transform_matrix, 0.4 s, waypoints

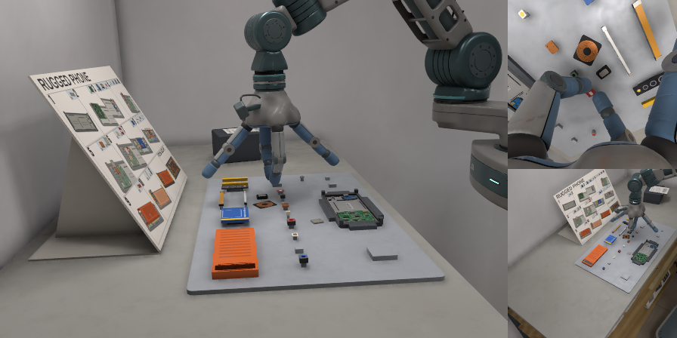R 568 49 55, 0 -1 -100, 30 -96 1, 9, tips 0 -15 157, 124 0 138, 0 14 158, -124 0 138. Camera 524 933 286, 9 -97 -24, -100 -8 -4
matrix: 0.955 0.296 -0.001 0.568 0.296 -0.955 -0.008 0.049 -0.004 0.007 -1.000 0.055; gripper: 0.009; thumb: 0.000 -0.015 0.157; index: 0.124 0.000 0.138; middle: 0.000 0.014 0.158; ring: -0.124 0.000 0.138

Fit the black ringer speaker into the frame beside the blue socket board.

matrix: 0.972 0.236 0.004 0.574 0.236 -0.972 -0.001 0.048 0.004 0.002 -1.000 0.052; gripper: 0.010; middle: 0.000 0.014 0.157
